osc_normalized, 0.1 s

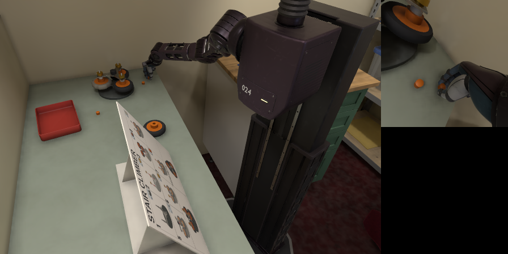R 31 -731 12, 0 0 -100, -3 -100 0, 6, tips 12 30 104, 20 49 105, 5 48 104, -8 36 47, -18 35 43. Base. Camera 629 372 746, -47 -60 -65, -80 61 2

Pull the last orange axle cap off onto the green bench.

[0.000, 0.000, 0.000, 0.000, 0.000, 0.000, 0.79, -0.004, -0.020, 0.001, 0.005, 0.017, 0.000, 0.000, 0.014, 0.001, 0.000, 0.000, 0.000, 0.000, 0.000, 0.000, 0.000, 0.000, 0.000]
